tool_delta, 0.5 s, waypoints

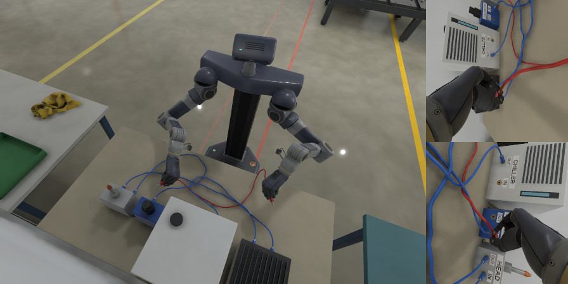R -198 952 439, -64 67 -38, 51 0 -86, 4, tips 16 33 125, 16 60 125, 7 45 63, -10 43 56, -22 42 50. L 296 920 362, 14 87 -48, 96 0 28, 4, tips 15 -33 124, 16 -59 126, 7 -45 62, -10 -43 55, -22 -42 51. Base. Camera 1058, 3 81 58, 100 -4 0

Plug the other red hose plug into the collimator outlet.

R504521493481500484496t500514495i502486495m500499501r499499500l501499501 L527382491517493525496t502479492i503519492m500500500r500500500l500500500 B500500500
